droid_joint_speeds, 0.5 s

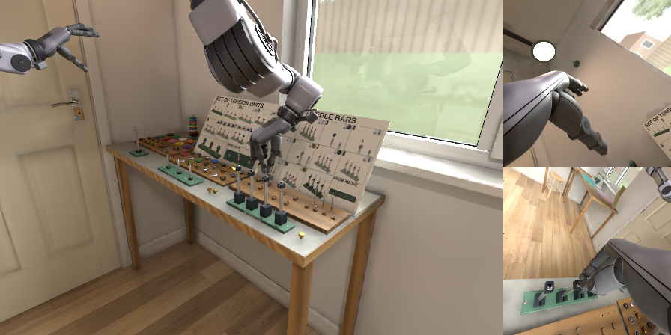R joints -12 33 98 66 -105 -117, 241 -379 157, -4 1 -100, -56 83 3, 0, tips 14 39 125, 21 49 125, 5 44 69, -11 40 62, -27 39 55. L joints -58 15 135 1 28 -1, 288 257 449, 92 -15 -37, -34 20 -92, 96, tips 15 12 123, 26 -105 124, 5 -106 125, -16 -106 122, -40 -102 103. Torso joints 771. Base. Camera -446 -621 434, 87 35 -35, 38 -92 1

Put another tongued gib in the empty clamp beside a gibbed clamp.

[-0.01, 0.00, -0.01, -0.01, 0.03, 0.00, 1.00, 0.000, 0.000, 0.000, 0.000, 0.000, 0.000, 0.000, 0.000, 0.000, 0.000, 0.000, 0.000, 0.000, 0.000, 0.000, 0.00, 0.00, 0.00, 0.00, 0.00, 0.00, 0.00, 0.000, 0.000, 0.000, 0.000, 0.000, 0.000, 0.000, 0.000, 0.000, 0.000, 0.000, 0.000, 0.000, 0.000, 0.000, 0.000, 0.000, 0.000, 0.000]
